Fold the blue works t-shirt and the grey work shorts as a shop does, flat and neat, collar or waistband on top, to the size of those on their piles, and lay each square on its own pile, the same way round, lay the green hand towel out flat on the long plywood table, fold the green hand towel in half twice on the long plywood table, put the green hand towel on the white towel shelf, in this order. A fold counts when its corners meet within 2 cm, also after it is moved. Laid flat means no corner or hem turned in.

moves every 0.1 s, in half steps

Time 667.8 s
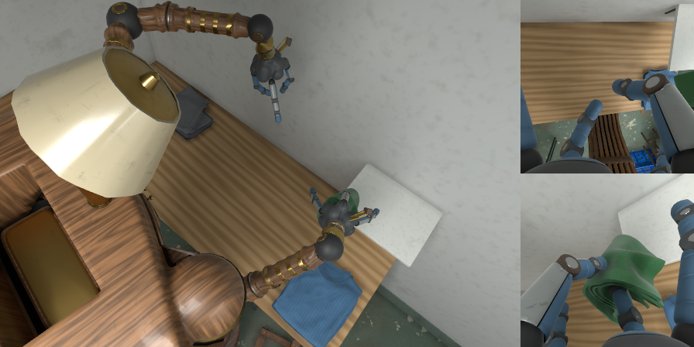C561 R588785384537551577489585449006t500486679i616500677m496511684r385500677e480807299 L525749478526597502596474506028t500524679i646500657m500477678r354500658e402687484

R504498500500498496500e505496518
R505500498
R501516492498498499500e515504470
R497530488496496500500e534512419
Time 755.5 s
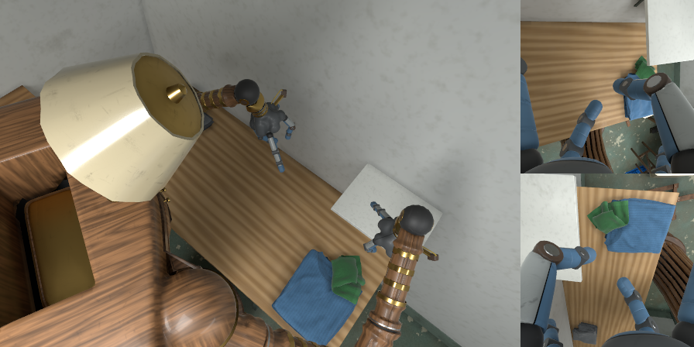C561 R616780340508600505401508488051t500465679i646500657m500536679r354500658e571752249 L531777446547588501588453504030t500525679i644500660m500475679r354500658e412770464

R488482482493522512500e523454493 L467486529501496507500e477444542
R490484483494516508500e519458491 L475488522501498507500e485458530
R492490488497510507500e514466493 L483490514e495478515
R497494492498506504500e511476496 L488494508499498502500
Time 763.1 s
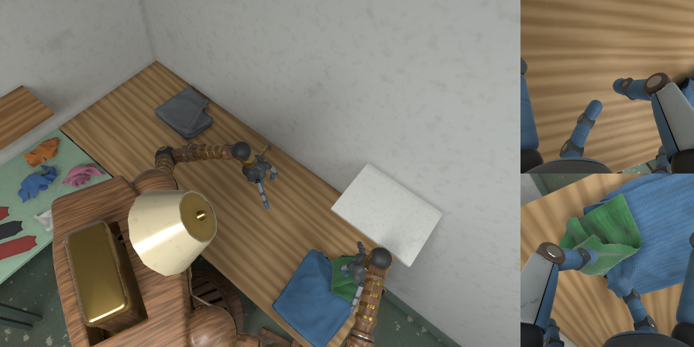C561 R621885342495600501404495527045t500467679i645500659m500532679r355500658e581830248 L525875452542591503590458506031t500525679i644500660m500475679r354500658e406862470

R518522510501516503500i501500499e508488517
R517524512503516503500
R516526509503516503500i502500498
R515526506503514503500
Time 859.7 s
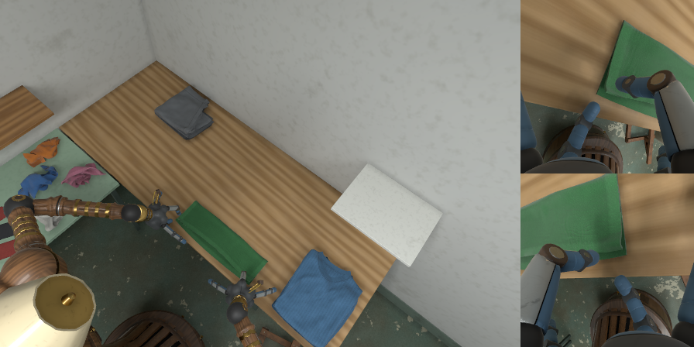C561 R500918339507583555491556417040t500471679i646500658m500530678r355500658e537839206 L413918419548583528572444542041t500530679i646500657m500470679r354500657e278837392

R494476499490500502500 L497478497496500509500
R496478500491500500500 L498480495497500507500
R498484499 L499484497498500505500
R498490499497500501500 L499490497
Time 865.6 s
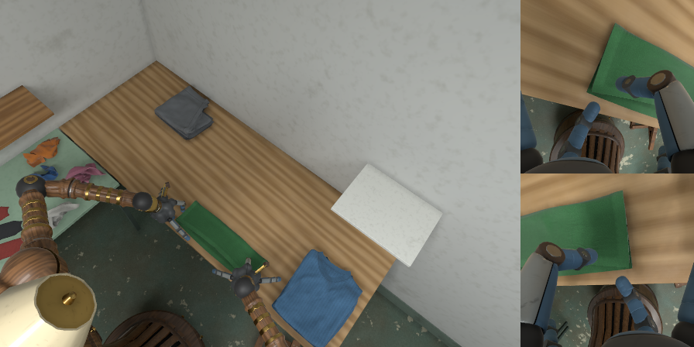C561 R505910348504592540491540409048t500466679i646500658m500534678r354500658e545824228 L418910421535591520579459546041t500530679i646500657m500470679r354500657e291823406

R470484528494490499500 L482470540498504504500e498454510
R461478540492486499500 L476460555498506504500e492438509
R450474550490482498500 L471454566498508504500e490436507
R446476553489480500500 L469452570498508504500e494446504
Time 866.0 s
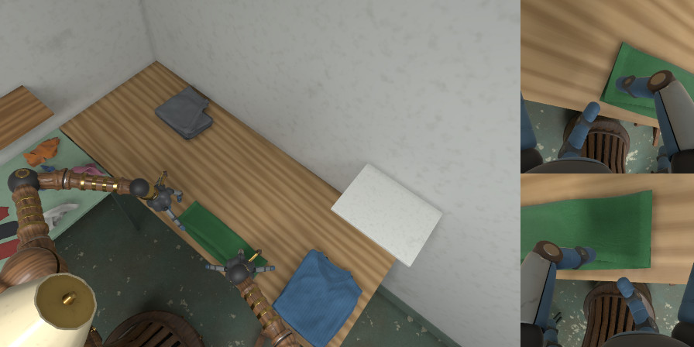C561 R496906357501594534501534406051t500465679i646500658m500536679r354500658e545820244 L413902433533593517582462542041t500530679i646500657m500470679r354500657e289811407

R447478555489480500500 L470452568498508504500
R448482554489482500500 L472456564498508504500
R448484554491482500500 L473458560498506504500
R449486552491480500500 L474460559500506504500
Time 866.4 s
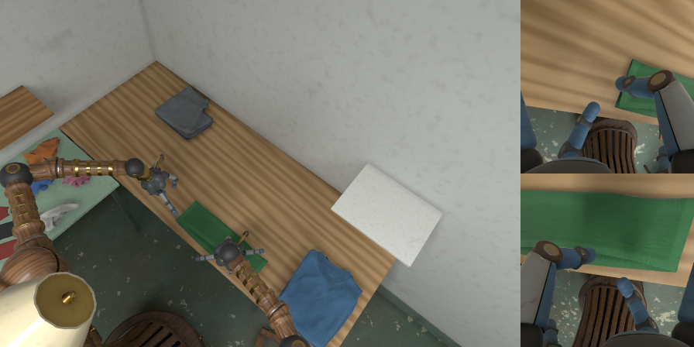C561 R484902369497597526515526405051t500465679i646500658m500536679r354500658e542815265 L406892448532594514586465538041t500530679i646500657m500470679r354500657e287801407

R450488554490480498500 L475464557499508506500
R449492556490482498500 L476466555498508505500
R448496554489482500500 L477470553498508504500
R448498554492480499500 L476472549499508502500
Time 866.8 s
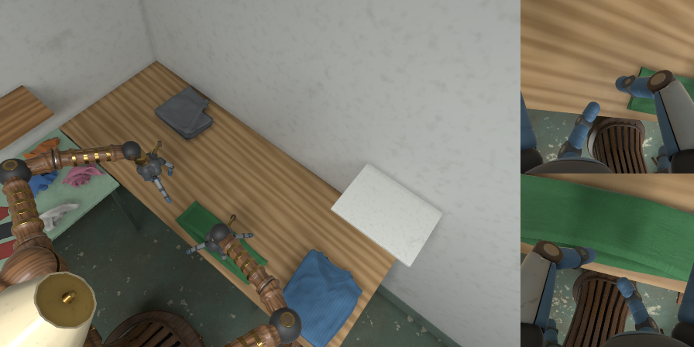C561 R472901382495599516530517406051t500465679i646500658m500536679r354500658e534812285 L400886460529595510589469533041t500530679i646500657m500470679r354500657e288796408

R447498555493480495500 L477472547503506499500
R447500555493480495500 L476474544503506499500
R449504556493480495500 L477476542501508498500
R449508556493480495500 L479476543501508498500
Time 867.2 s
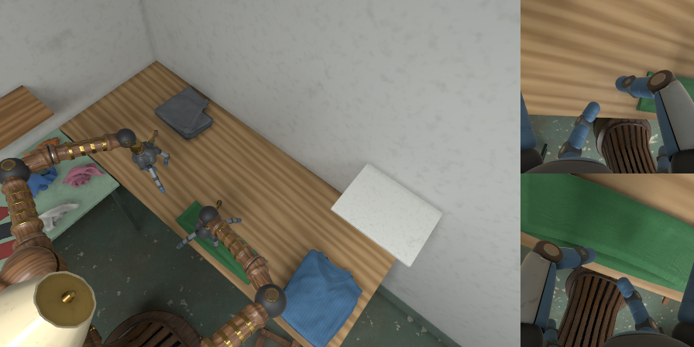C561 R460901394496599509545510411051t500465679i646500658m500536679r354500658e521811303 L395880471531595509591468527041t500530679i646500657m500470679r354500657e287795408

R448510558493480495500 L479478543500508500500
R448512558494482493500 L480480541502508501500
R451514557494482493500 L480480539503506499500
R450516559493480495500 L480480535501506498500
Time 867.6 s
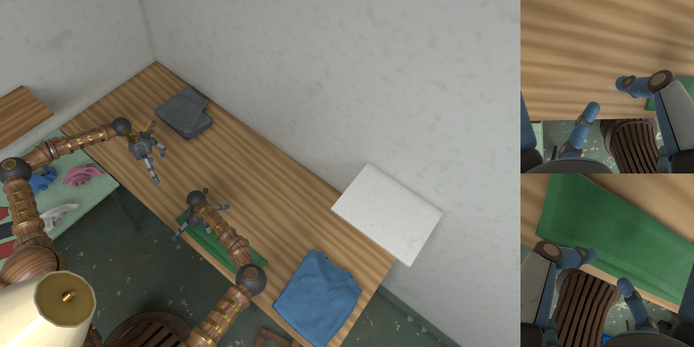C561 R449904408500600502558502419051t500465679i646500658m500536679r354500658e504811320 L390876481532595507592468522041t500530679i646500657m500470679r354500657e289795408

R450518559493480495500 L478482534501508498500
R448522558496480494500 L481484533503508499500
R450524559496480494500 L483488530503506499500
R457522549495484496500 L485490524501506498500
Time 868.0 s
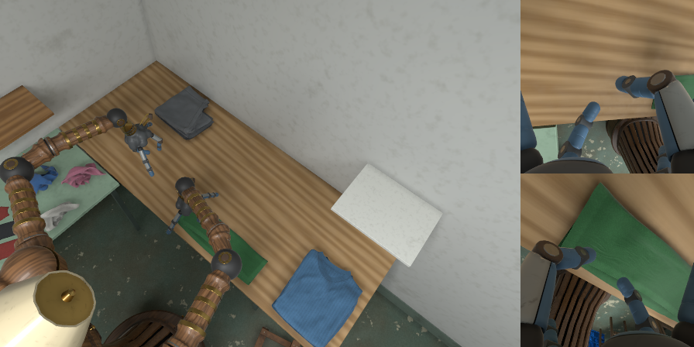C561 R437910421503600497570495429051t500465679i646500658m500536679r354500658e482814333 L386873489533594506593466516041t500530679i646500657m500470679r354500657e290796409

R466516538497488497500 L488492517500504500500
R481510524499492497500 L494494508500502500500
R489506510501494498500 L498494504502502501500
L500496500
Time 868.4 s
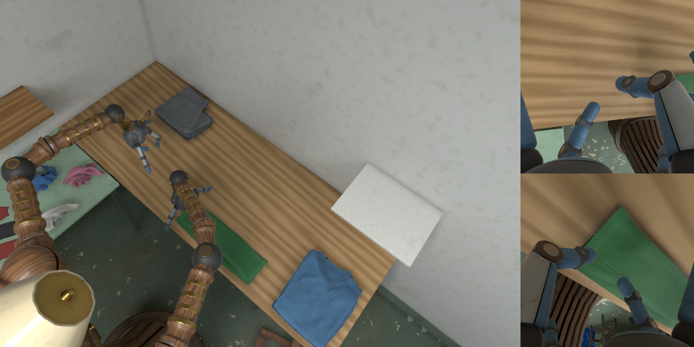C561 R432913428505600494575492434051t500465679i646500658m500536679r354500658e468816338 L384872492534594505593466514041t500530679i646500657m500470679r354500657e291797410

R499498497
hold
R499498497
hold
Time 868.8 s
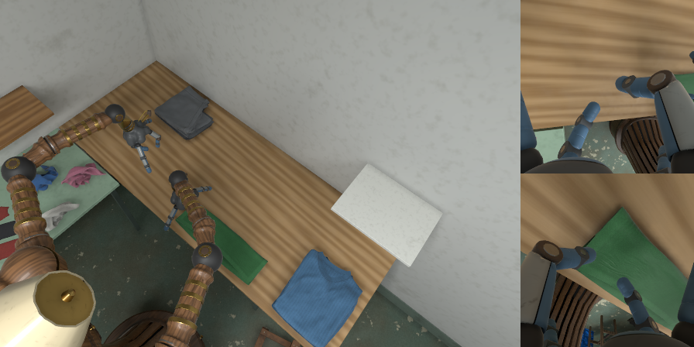C561 R432913428506600495575492435051t500465679i646500658m500536679r354500658e468816338 L384872492533594505593466513041t500530679i646500657m500470679r354500657e291796410

R499500497
R499504497
R498508499
R496512500
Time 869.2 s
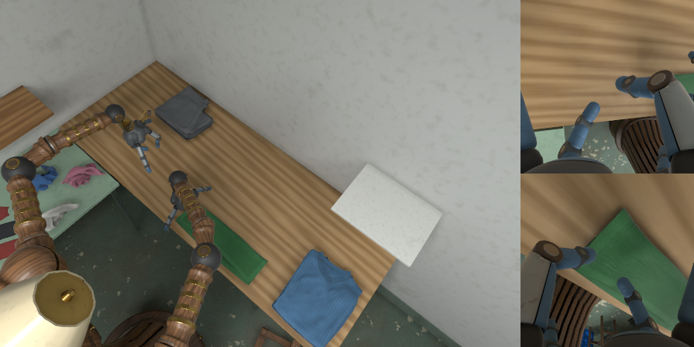C561 R431914428506600495575492435051t500465679i646500658m500536679r354500658e466817338 L384872492533594505593466514041t500530679i646500657m500470679r354500657e291796410

R495516502
R495522502
R496524500
R496524498
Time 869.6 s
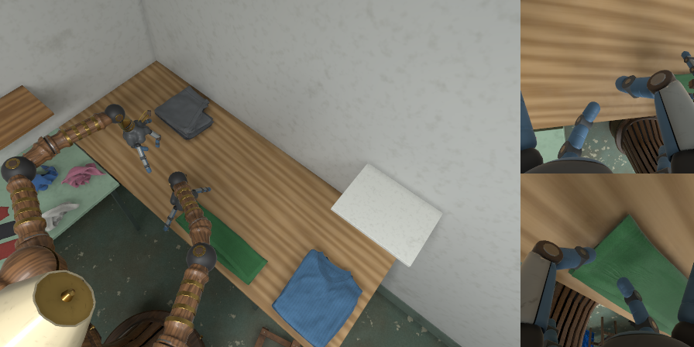C561 R430919430505600494575492435051t500465679i646500658m500536679r354500658e462820338 L384872492533594505593466514041t500530679i646500657m500470679r354500657e291796410

R498524499
R496524498
R497520497
R500514496
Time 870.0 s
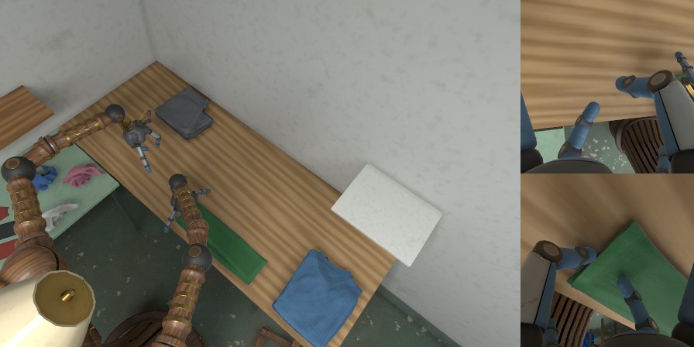C561 R430925430505600494575492435051t500465679i646500658m500536679r354500658e458824338 L384872492533594505593466514041t500530679i646500657m500470679r354500657e291796410

R502508496
R500504496
hold
Rm500500501
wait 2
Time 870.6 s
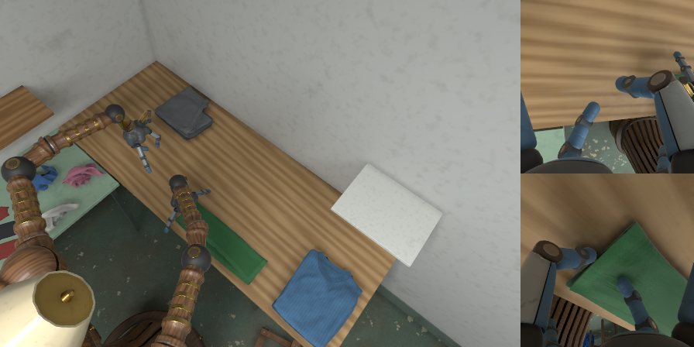C561 R430926430505600495575493435051t500465678i646500658m500535679r354500658e457824338 L384872492533594505593466514041t500530679i646500657m500470679r354500657e291797410

R502502495499500497500t500502500m500497500
R503502493t500504501m500495500
R504502491499500497500m501495500
R507502490497500497500t500504500m501495500
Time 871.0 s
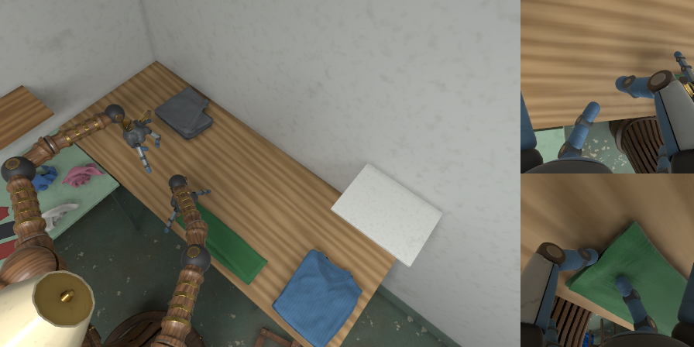C561 R430926430507600494575491435044t500469679i646500658m500532679r354500658e457824338 L384872492533594505593466514041t500530679i646500657m500470679r354500657e291797410

R507504490t500505500m500494500
R504504491497500497500t500505500m500495500
R504504491497500497500t500504501m500494500
R504504491497500497500t500504500m501494499
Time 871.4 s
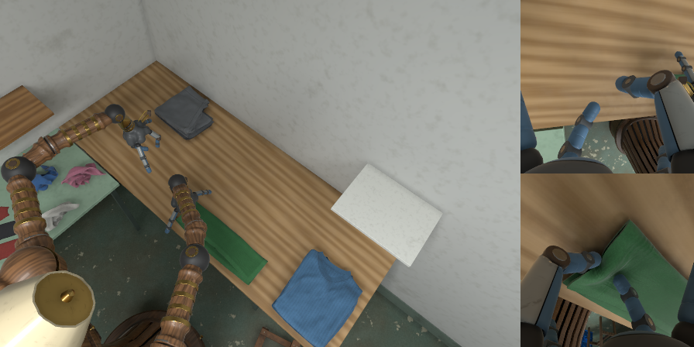C561 R431926429508599493575489435032t500475679i646500658m500527679r354500658e456824339 L384872492533594505593466514041t500530679i646500657m500470679r354500657e291797410

R507504490497500497500t500504500m500494499
R505504489497500497500t500504500m500494499
R505502489497500497500t500504501m500495500
R505502489497500497500t500503501m500495500
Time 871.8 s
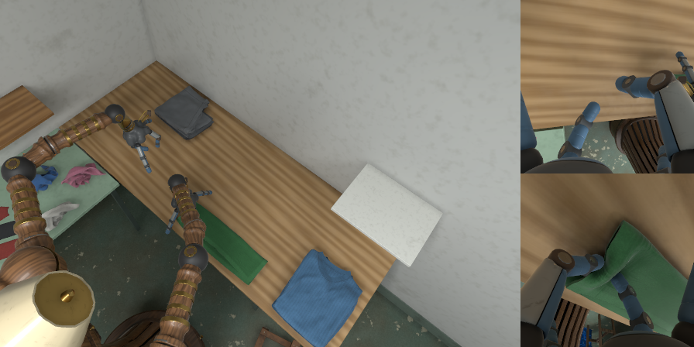C561 R432926428510599491575486435021t500481679i646500658m500521679r354500658e454824339 L384872492533594505593466514041t500530679i646500657m500470679r354500657e291797410

R505504489497500497500t500504501m500495500
R505504489497500497500t500505500m500494500
R507506490497500497500t500506499m500493499
R505504489497500497500t500506500m500494500
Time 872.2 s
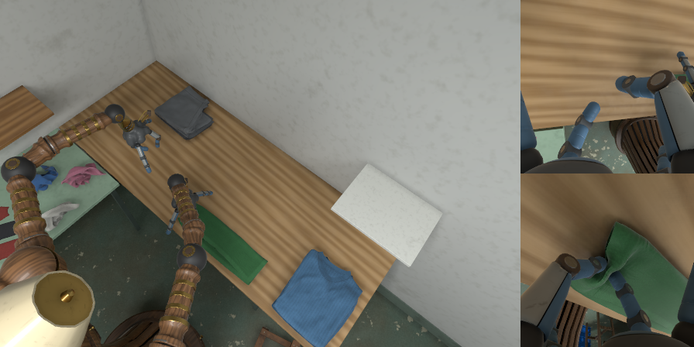C561 R433926428512599489574483435011t500486679i646500658m499516680r354500658e453824339 L384872492533594505593466514041t500530679i646500657m500470679r354500657e291797410

R505504489497500497500t500505500m501498499
R505504489497500497500t500503498m500494497
Rt500509494i495500505m500484491r505500504
Rt500514492i492500506m500476487r508500506
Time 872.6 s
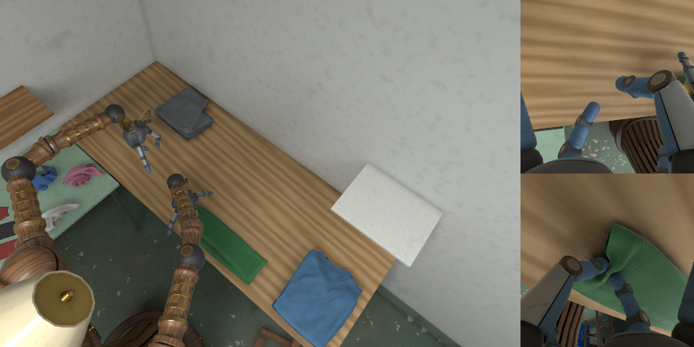C561 R433926427514598487574481435007t500488679i645500658m500515680r355500658e451824339 L384872492533594505593466514041t500530679i646500657m500470679r354500657e291797410

Rt500515492i492500506m500475486r508500506
Rt500514492i492500506r508500506
Ri492500506r508500505
Ri492500505r508500505
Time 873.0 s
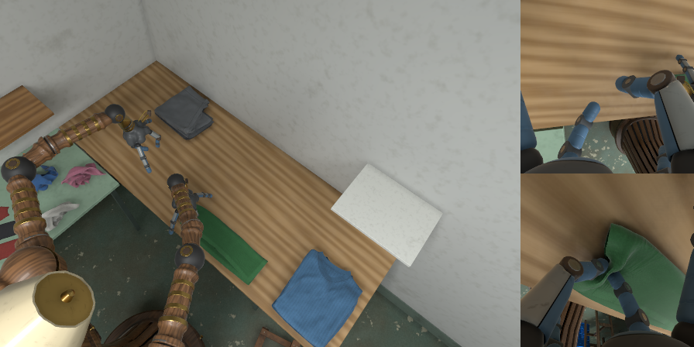C561 R434926427515598487574480435005t500489679i634500667m500514680r366500666e451824339 L384872492533594505593466513041t500530679i646500657m500470679r354500657e291796410

Ri492500505r508500505
Ri492500505r506500504
Ri492500505r506500504
Ri491500505r507500504
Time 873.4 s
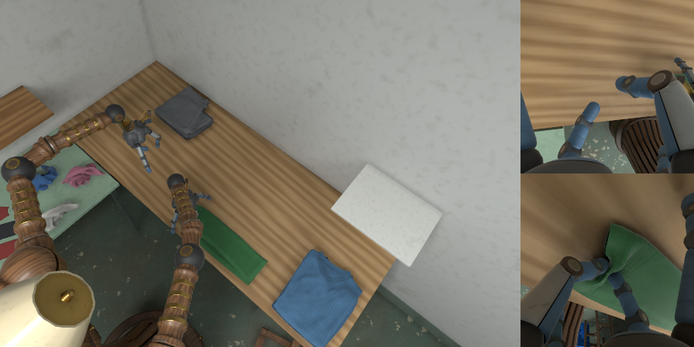C561 R434926427515598487574480435005t500489679i624500673m500514680r374500672e451824339 L384872492533594505593466514041t500530679i646500657m500470679r354500657e291797410

Rr507500504
Ri495500502r507500504
Ri496500501r506500503
R501500494
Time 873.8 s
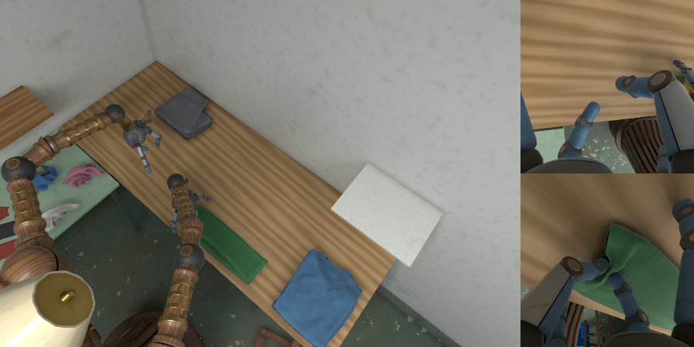C561 R434926427515598487574480436005t500489679i616500677m500514680r383500676e451824339 L384872492533594505593466514041t500530679i646500657m500470679r354500657e291797410

R503494493
R507486490500500500500
R510476487
R511464485498500499500
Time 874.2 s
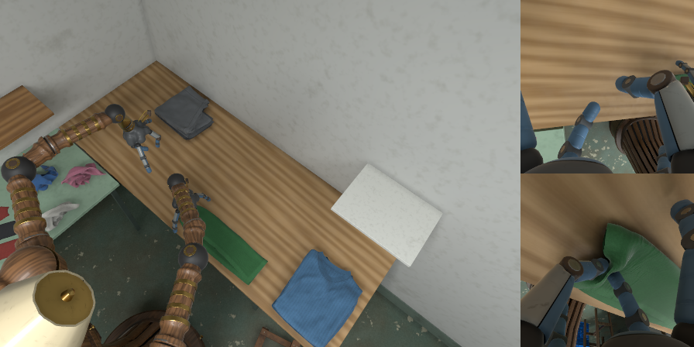C561 R435924426515598487574480436005t500489679i615500677m500513680r384500677e456822339 L384873493533594505593466514041t500530679i646500657m500470679r354500657e291796410

R514456482
R514454482
R520456480501500503500
R520456480503500503500
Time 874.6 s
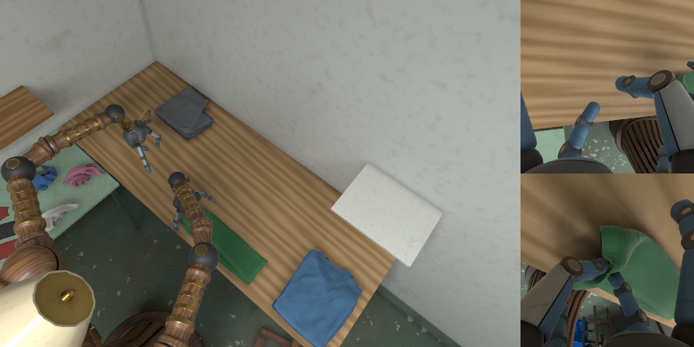C561 R438914422515598487574480436005t500489679i615500677m500513680r384500677e467816338 L384872492533594505593466514041t500530679i646500657m500470679r354500657e291796410

R520458478
R520460478501500503500
R522460479502500505500
R524462476
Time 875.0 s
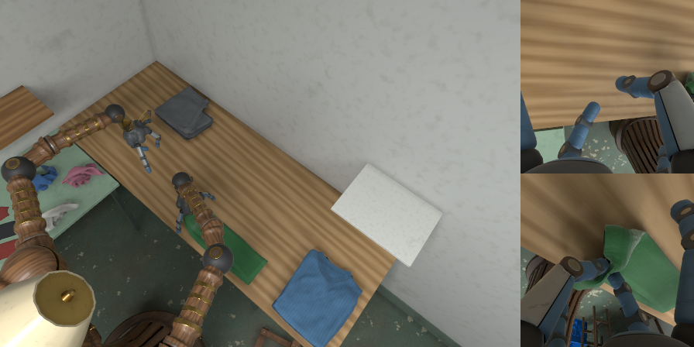C561 R443906419513599489575483436005t500489679i615500677m500513680r384500677e479811334 L384872492533594505593466514041t500530679i646500657m500470679r354500657e291796410

R526462474501500503500
R526466474503500503500
R526468474504500506500
R527470473505500509500
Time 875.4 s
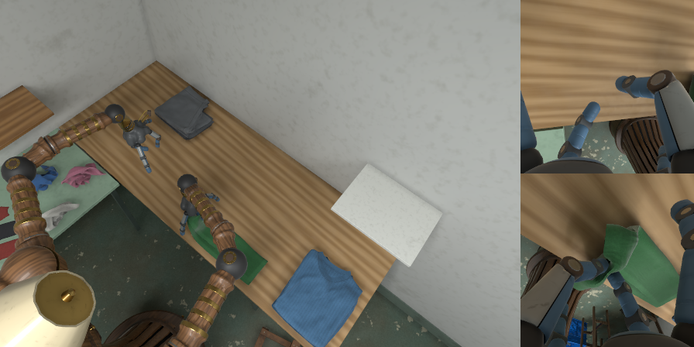C561 R449898414510599492575487435005t500489679i615500677m500513680r384500677e491806329 L384872492533594505593466514041t500530679i646500657m500470679r354500657e291797410

R530472472507500510500e555500465
R533474471507500510500
R533474469509500510500
R533476469509500510500t500515491
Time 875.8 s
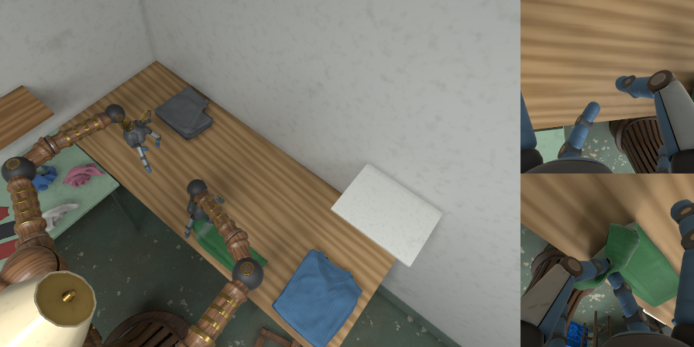C561 R456893408503600498576497435004t500489679i615500677m500513680r384500677e506805319 L384872492533594505593466514041t500530679i646500657m500470679r354500657e291797410

R533478469508500512500
R533478469508500512500
R534480467509500510500
R534482467509500510500
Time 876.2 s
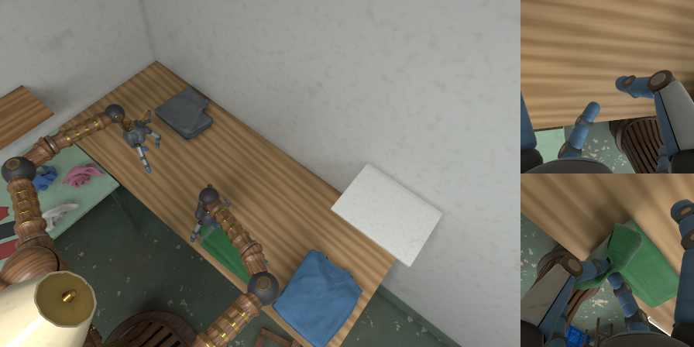C561 R463888402495600505576507435004t500489679i615500677m499513680r384500677e518804308 L384872492533594505593466514041t500530679i646500657m500470679r354500657e291797410

R533482469509500510500
R529486473507500510500
R523490477503500508500
R515492485502500505500
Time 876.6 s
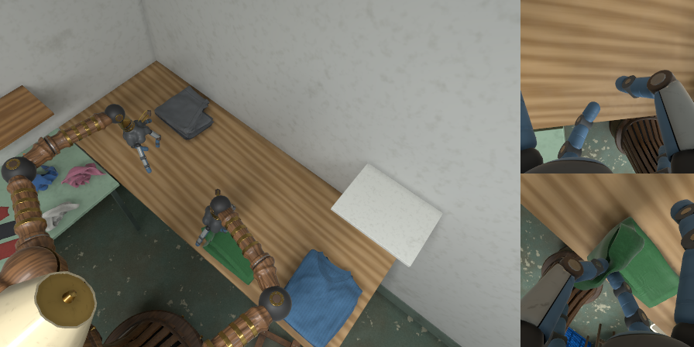C561 R469885397488599510575516436004t500489679i615500677m499513680r384500677e527805297 L384872492533594505593466514041t500530679i646500657m500470679r354500657e291797410

R508494491
R502496495502500501500
hold
R500498496
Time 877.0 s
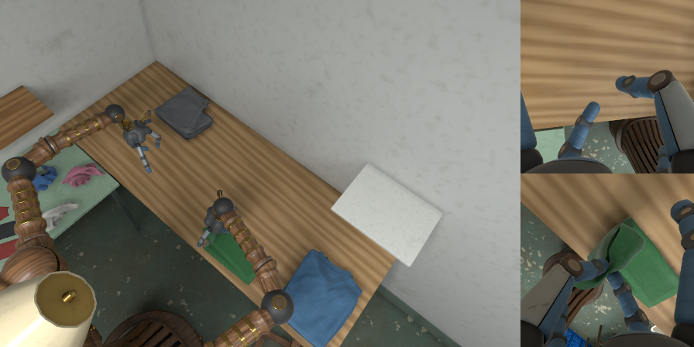C561 R470885396487599511575517436004t500489679i615500677m499513680r384500677e528805295 L384872492533594505593466514041t500530679i646500657m500470679r354500657e291797410

hold
hold
hold
hold
R504500495501500503500
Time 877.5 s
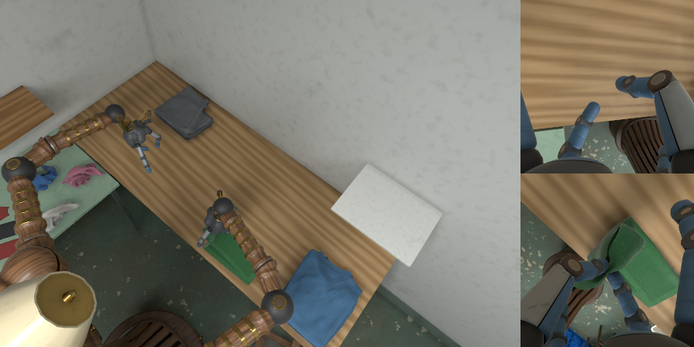C561 R470885396487598511575517436004t500489679i615500677m499513680r384500677e528805295 L384872492533594505593466514041t500530679i646500657m500470679r354500657e291797410

R508500491503500503500
R516502483505500504500
R521504477508500508500
R530506472510500511500
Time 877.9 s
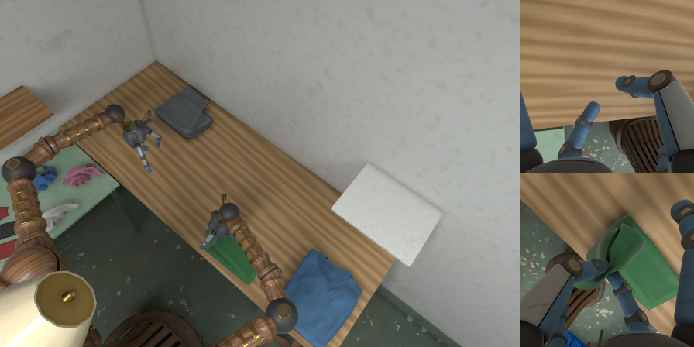C561 R474886392482597515574524437004t500489679i615500677m499513680r384500677e532808289 L384872492533594505593466514041t500530679i646500657m500470679r354500657e291797410

R536508468510500513500
R538510464511500514500
R538512464511500514500
R538514464511500514500
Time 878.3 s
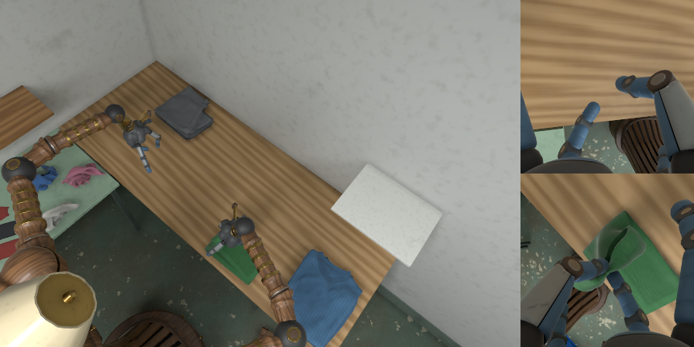C561 R482888386473593523571536440004t500489679i615500677m499513680r384500677e539815273 L384872492533594505593466514041t500530679i646500657m500470679r354500657e291797410

R537514466511500514500
R535516465511500514500e507554433
R534520467511500514500e503552438
R536522468511500514500e500548441
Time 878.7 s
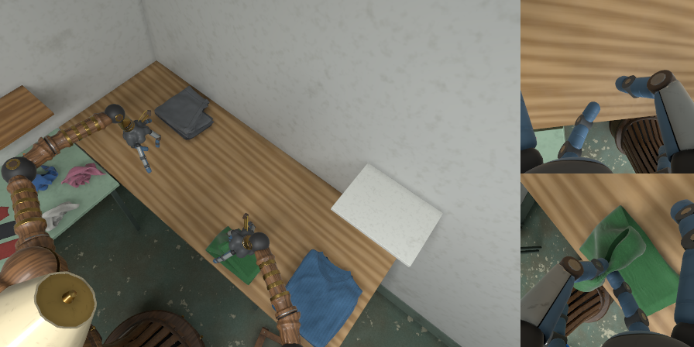C561 R490892379463587531567548443004t500489679i615500677m499513679r384500677e541825257 L384872492533594505593466514041t500530679i646500657m500470679r354500657e291797410

R535522470510500511500e497548442
R531526470509500510500e494544449
R530528472509500510500
R530530472509500510500
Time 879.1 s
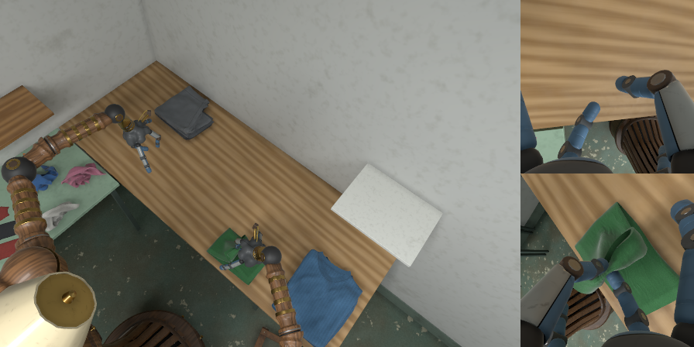C561 R497898374456582537562558447004t500489679i615500677m499512679r384500677e541835245 L384872492533594505593466514041t500530679i646500657m500470679r354500657e291797410

R530532472509500510500
R530532472509500508500
R527534473508500508500
R526536474507500510500
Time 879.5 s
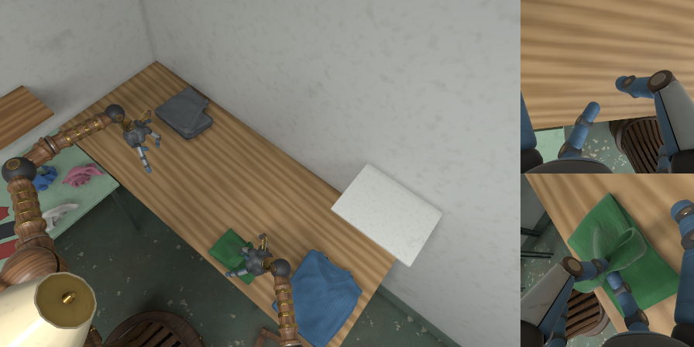C561 R503906368450576542558565451004t500489679i615500677m499512679r384500677e538844235 L384872492533594505593466514041t500530679i646500657m500470679r354500657e291797410

R526536476507500510500m501478486
R526536476508500508500
R524536476507500505500
R520530478503500503500
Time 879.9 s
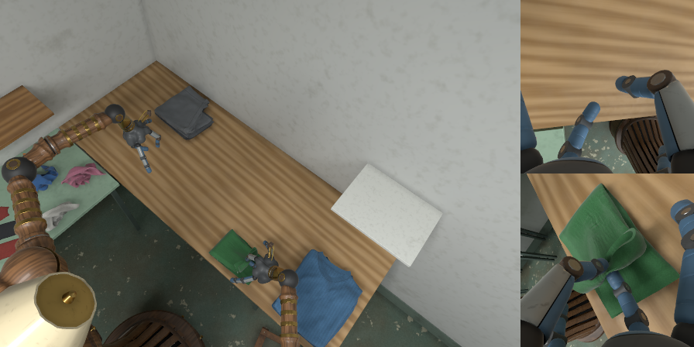C561 R509914364446571545554571455004t500489679i615500677m499512679r384500677e534852229 L384872492533594505593466514041t500530679i646500657m500470679r354500657e291797410

R514522484503500503500
R511516490
R508510492
hold
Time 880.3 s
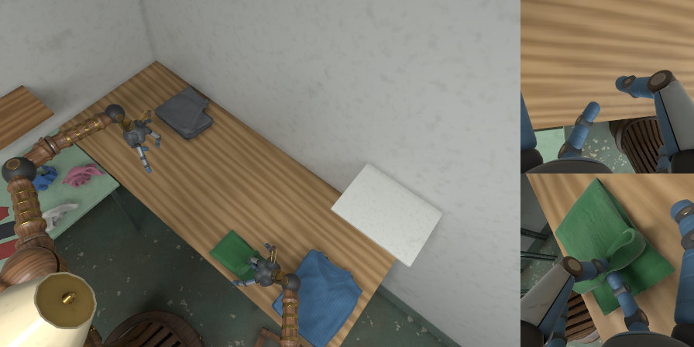C561 R511917362445570546554572455004t500489679i615500677m499512679r384500677e532854227 L384872492533594505593466514041t500530679i646500657m500470679r354500657e291797410

hold
hold
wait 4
R502502496
R504504495
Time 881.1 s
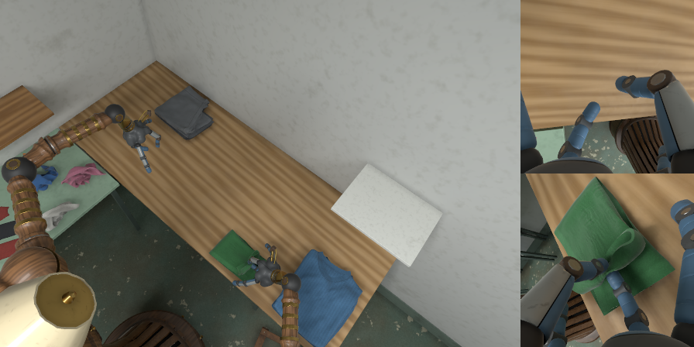C561 R511918362445570546554571455004t500489679i615500677m499512679r384500677e532854227 L384872492533594505593466514041t500530679i646500657m500470679r354500657e291797410

R505506493
R508510492
R508512491
R508508491
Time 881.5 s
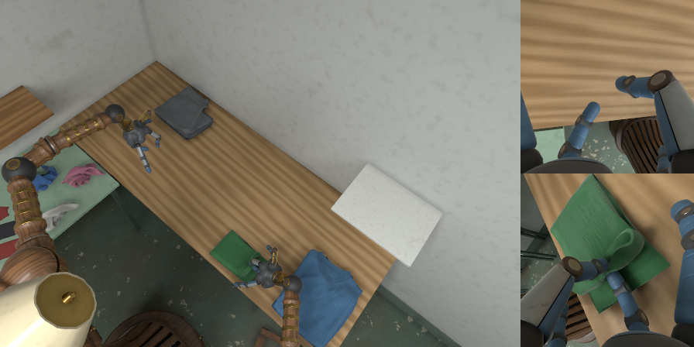C561 R513920361445570546554572455004t500489679i615500677m499512679r384500677e531855227 L384872492533594505593466514041t500530679i646500657m500470679r354500657e291797410

R506506492
R505504493
hold
R502498496
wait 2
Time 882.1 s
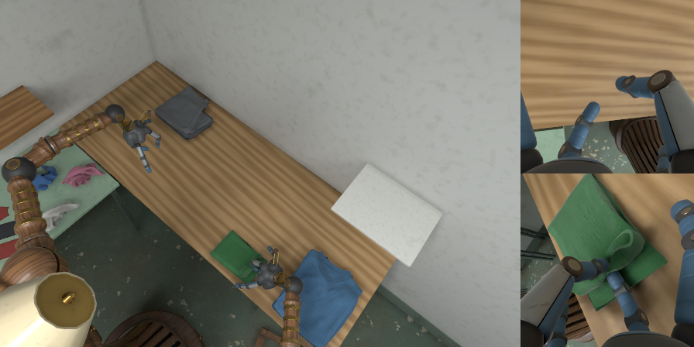C561 R514921360445570546554571455004t500489679i615500677m499512679r384500677e531856226 L384872492533594505593466514041t500530679i646500657m500470679r354500657e291797410

hold
R499498497t500514491i501500500
R498496499t500506495i508500497m501488491r492500496
R496494500t500490499i517500491m501506497r480500489
R496494500t500480500i522500487m501519499r478500487
R496494500t500479501i520500486m501521501r480500487
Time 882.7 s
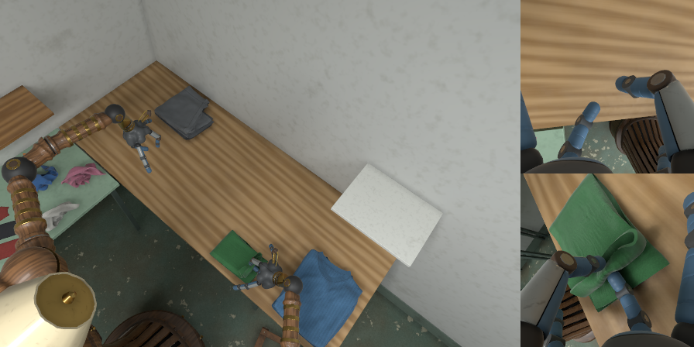C561 R513920360445570546554571455020t500479678i632500669m500518677r367500668e531855226 L384872492533594505593466514041t500530679i646500657m500470679r354500657e291797410

R496494500498500499500t500487501i514500489r487500490
R496494500t500496500m500507501
Rm500502501
R498496499501500498500t500501500
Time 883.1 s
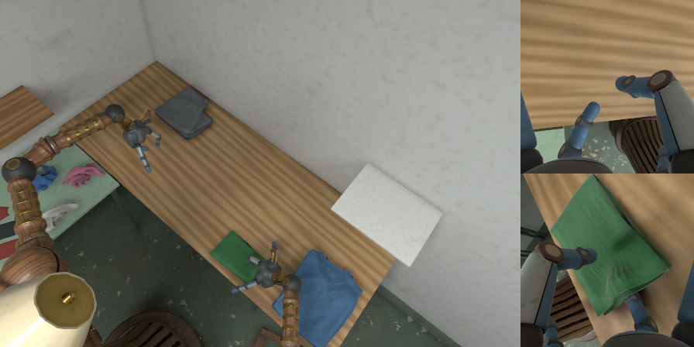C561 R512919361446571545554571454047t500467679i645500658m500533679r355500658e532854227 L384872492533594505593466514041t500530679i646500657m500470679r354500657e291797410

R497494501
R496494500
R496494500m500499500
R498496499498500499500
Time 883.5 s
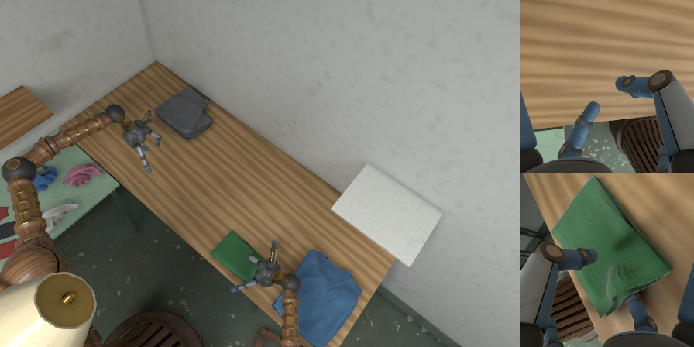C561 R511918362446571545554570454047t500467679i645500658m500534679r355500658e532854227 L384872492533594505593466514041t500530679i646500657m500470679r354500657e291797410

R498496499
R496494500
R496494500
hold
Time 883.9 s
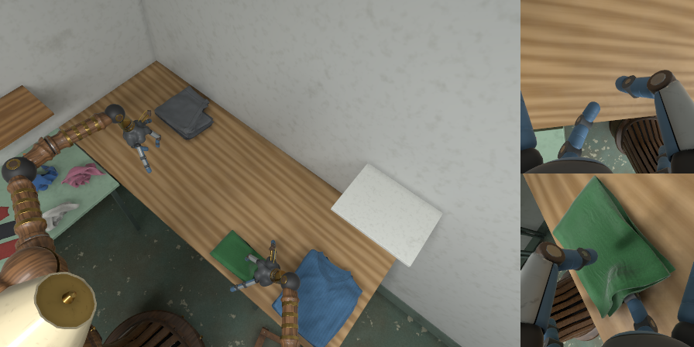C561 R511918362447572545555570454046t500467679i645500658m500533679r355500658e533853228 L384872492533594505593466514041t500530679i646500657m500470679r354500657e291797410

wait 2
R502500496t500505500m500494500
R502502495
R503502493t500505500m500494499
R505502493t500505500m500494499
